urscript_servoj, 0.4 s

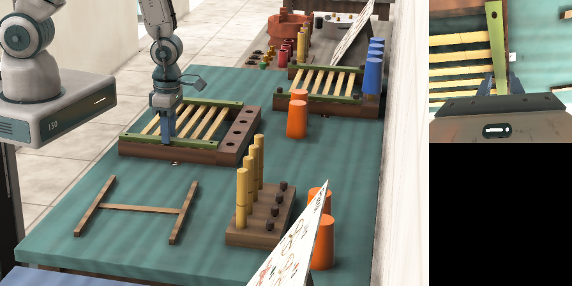R joints -18 32 0 134 -1 14 5, 399 104 842, 0 -1 -100, 22 -98 1, 38. Torso joints 542. Base. Camera 1252 -1343 1542, -41 82 -40, 89 45 0
servoj([-0.3112, 0.5600, -0.0085, 2.3401, -0.0133, 0.2452, 0.0940])
rq_move(167)
set_torso([0.542])
set_base([0.000, 0.000, 0.0000])

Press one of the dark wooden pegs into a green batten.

servoj([-0.2324, 0.4186, 0.0149, 2.2213, -0.0295, 0.5006, -0.0099])
set_base([0.000, 0.000, -0.0001])
